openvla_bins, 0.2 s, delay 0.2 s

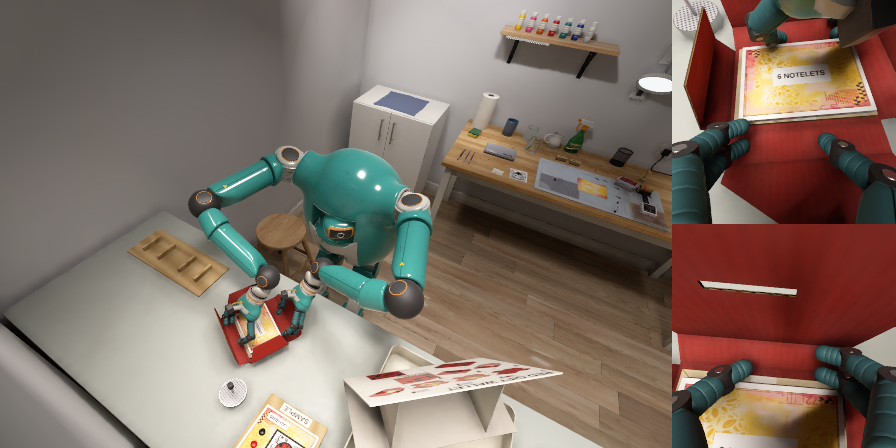R -322 341 1018, -52 79 33, -62 -61 49, 59, tips 0 -39 137, 12 37 138, -12 37 138. L -172 318 1051, -56 77 30, -43 -58 69, 69, tips 0 43 144, 12 -43 145, -12 -43 145. Base. Camera 981, 7 -73 -68

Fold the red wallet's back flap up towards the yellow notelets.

131 123 124 128 128 128 121 128 128 128 128 128 128 128 128 128 128 128 128 128 128 128 157 128 128 128 128 128 128 128 128 128 128 128 128
